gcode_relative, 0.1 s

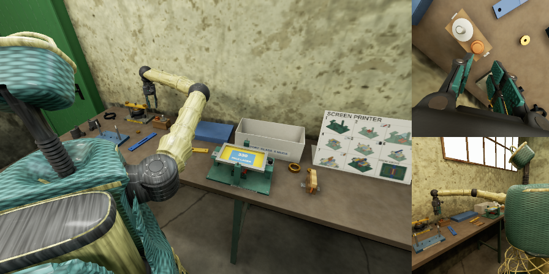R 920 -258 171, -1 1 -100, 13 99 1, 37. Base. Camera -415 -249 762, 78 -23 -57, -31 -95 -4

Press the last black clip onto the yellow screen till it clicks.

G91 G1 X9.6 Y-4.7 Z-9.3 A-0.2 B0.1 C-4.0 S39.7
